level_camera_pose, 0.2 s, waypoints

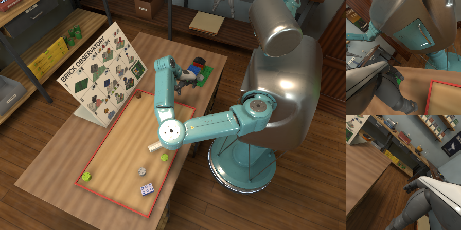R 289 684 1143, 0 100 0, -82 0 57, 96, tips 15 -12 123, 21 106 124, 4 106 125. L 73 788 666, 0 100 1, -85 0 -53, 45, tips 15 -6 125, 15 -88 126, 6 -43 74. Base. Camera 888, 1 83 55, 100 -1 0
R572671536500600500418500557096t500500500i500500500m500500500 L518697417500600501415500447045t500500500i500500500m500500500 B500500500

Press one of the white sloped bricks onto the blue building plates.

R572671536500600500418501557096 L509698391500600500403500477049t500503499i500497499m500500501
